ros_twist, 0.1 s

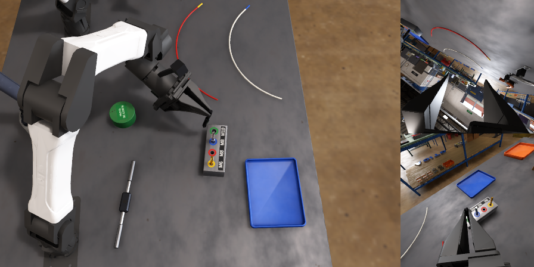R 392 -71 114, 68 -52 -52, -60 -80 1, 8. L 303 351 124, 70 -45 -55, 29 89 -36, 75. Camera 341 -490 828, 4 45 -89, 100 -9 0

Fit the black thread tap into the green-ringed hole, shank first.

right_twist: {linear: {x: 0.009, y: 0.011, z: -0.005}, angular: {x: 0.00, y: 0.02, z: 0.07}}
right_gripper: {position: 0.000}
left_twist: {linear: {x: 0.000, y: 0.000, z: 0.000}, angular: {x: 0.00, y: 0.00, z: 0.00}}
left_gripper: {position: 0.075}
